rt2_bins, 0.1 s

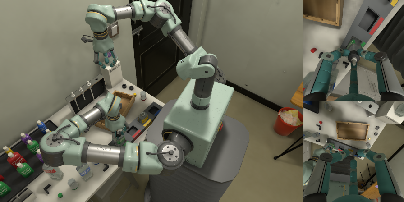R 501 -58 1271, 0 0 -100, -30 -95 0, 24, tips 0 -20 146, 17 10 146, -17 10 147. L 358 115 1009, 0 0 -100, -64 -77 0, 22, tips 0 19 146, 15 -10 146, -17 -8 146. Base. Camera -90 533 1958, 33 -55 -77, -87 -50 -2

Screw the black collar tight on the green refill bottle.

0 128 128 128 128 128 128 212 128 128 128 128 128 128 128 128 128 128 128 130 128 127 116 243 128 126 127 126 129 126 130 129 126 128 128 128
